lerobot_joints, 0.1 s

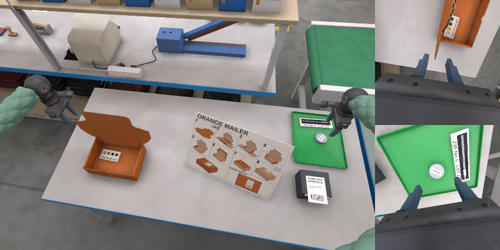R joints 73 81 -96 73 94 -67 -79, 646 -880 126, 0 0 -100, 94 -34 0, 78. L joints 72 45 -75 83 90 -88 -74, 874 280 242, -10 -20 -97, -93 35 2, 41. Torso joints 802. Base. Camera 177 -178 1125, 53 -4 -85, -18 -98 -6
{"right_j1.pos": 72.7, "right_j2.pos": 81.0, "right_j3.pos": -95.7, "right_j4.pos": 72.9, "right_j5.pos": 94.4, "right_j6.pos": -66.8, "right_j7.pos": -78.9, "right_grip.pos": 70, "left_j1.pos": 72.4, "left_j2.pos": 44.7, "left_j3.pos": -75.5, "left_j4.pos": 83.4, "left_j5.pos": 89.9, "left_j6.pos": -87.6, "left_j7.pos": -73.8, "left_grip.pos": 37, "t1.pos": 801.7, "forward.pos": 0.0, "left.pos": 0.0, "turn_left.pos": 0.0}

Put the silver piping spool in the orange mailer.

{"right_j1.pos": 69.5, "right_j2.pos": 79.3, "right_j3.pos": -96.0, "right_j4.pos": 70.9, "right_j5.pos": 95.1, "right_j6.pos": -63.3, "right_j7.pos": -79.4, "right_grip.pos": 70, "left_j1.pos": 72.4, "left_j2.pos": 44.7, "left_j3.pos": -75.5, "left_j4.pos": 83.4, "left_j5.pos": 90.0, "left_j6.pos": -87.6, "left_j7.pos": -73.8, "left_grip.pos": 37, "t1.pos": 801.7, "forward.pos": 0.0, "left.pos": 0.0, "turn_left.pos": 0.0}
